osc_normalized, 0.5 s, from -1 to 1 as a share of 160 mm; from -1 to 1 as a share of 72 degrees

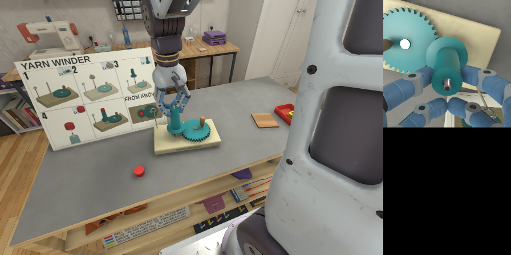R 734 80 139, 1 0 -100, -13 99 0, 24, tips 19 -19 146, 18 20 146, -18 7 143, -18 -7 143. Camera 318 162 451, 68 -24 -69, -34 -94 0

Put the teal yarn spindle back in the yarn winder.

[0.001, 0.019, -0.002, 0.000, 0.002, 0.123, 0.87, 0.000, 0.011, -0.002, 0.000, -0.018, -0.006, 0.000, -0.012, -0.006, 0.000, 0.007, -0.005]
